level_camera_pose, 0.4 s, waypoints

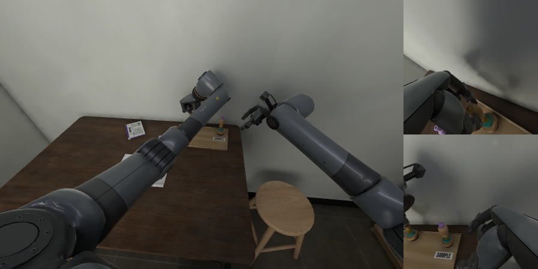R 180 410 541, -61 78 14, 32 8 94, 31, tips 17 13 124, 26 79 125, 6 44 75, -13 40 67. L -46 453 661, 0 100 0, 80 0 -60, 9, tips 18 -28 123, 25 -63 125, 6 -45 63, -14 -43 56. Base. Head 21 41. Camera 553, 0 66 75, 100 0 0
R545603385439578514532508594031t500500500i500500500m500500500r500500500 L488613415500600500580500440009t500500500i500500500m500500500r500500500 B500500500 E500500

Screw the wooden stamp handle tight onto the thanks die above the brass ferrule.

R545603385439578514532508594032r500500499 L488612415500600500580500440000t505469488i497530485 E501500
